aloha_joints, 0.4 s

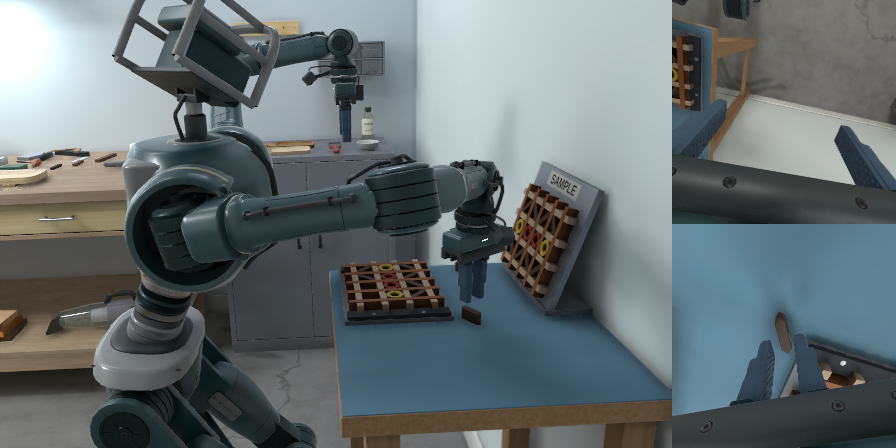R joints 103 21 -104 84 103 -82 -62, 502 -68 55, 0 0 -100, -84 -54 0, 21. L joints 14 129 7 107 133 -98 18, 307 394 280, 0 0 -100, 0 100 0, 110. Torso joints 325. Base. Camera 235 -1035 491, 3 96 -29, 100 -4 -3
[0.251, 2.245, 0.114, 1.875, 2.323, -1.706, 0.311, 1.00, 1.796, 0.358, -1.822, 1.466, 1.804, -1.425, -1.074, 0.19, 0.325, 0.000, 0.000, 0.000]

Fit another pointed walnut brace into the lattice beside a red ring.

[0.251, 2.246, 0.114, 1.875, 2.323, -1.706, 0.311, 1.00, 1.787, 0.356, -1.828, 1.466, 1.797, -1.414, -1.063, 0.19, 0.325, 0.000, 0.000, 0.000]
